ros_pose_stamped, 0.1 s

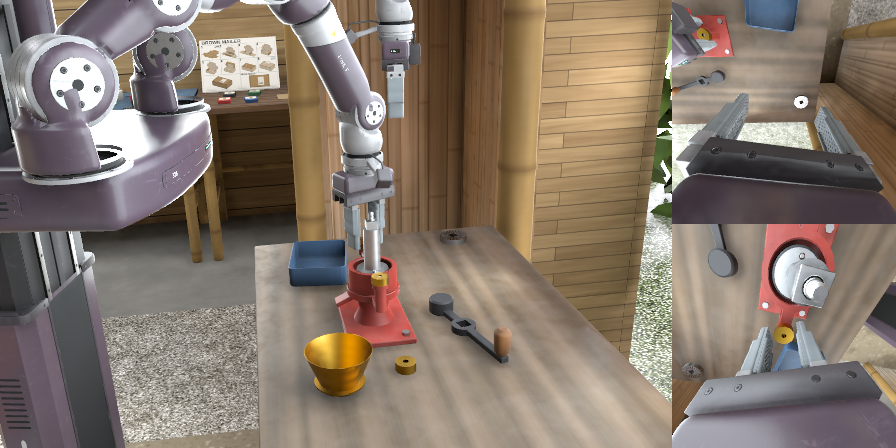R 398 119 127, 0 0 -100, -82 -57 0, 35. L 454 321 318, 0 0 -100, 0 100 0, 94. Base. Camera 453 -956 552, -9 93 -35, 100 8 -5
right_pose: {position: {x: 0.3976, y: 0.1187, z: 0.1266}, orientation: {x: -0.886, y: 0.463, z: 0.000, w: 0.002}}
right_gripper: {position: 0.0355}
left_pose: {position: {x: 0.4545, y: 0.3206, z: 0.3180}, orientation: {x: 0.000, y: -1.000, z: -0.002, w: 0.002}}
left_gripper: {position: 0.0940}
base: {forward: 0.0000, left: 0.0000, turn_left: 0.000}

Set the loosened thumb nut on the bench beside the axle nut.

right_pose: {position: {x: 0.3978, y: 0.1197, z: 0.1266}, orientation: {x: -0.733, y: 0.680, z: 0.003, w: -0.001}}
left_pose: {position: {x: 0.4546, y: 0.3206, z: 0.3180}, orientation: {x: 0.000, y: -1.000, z: -0.002, w: 0.002}}
base: {forward: -0.0002, left: 0.0000, turn_left: 0.000}
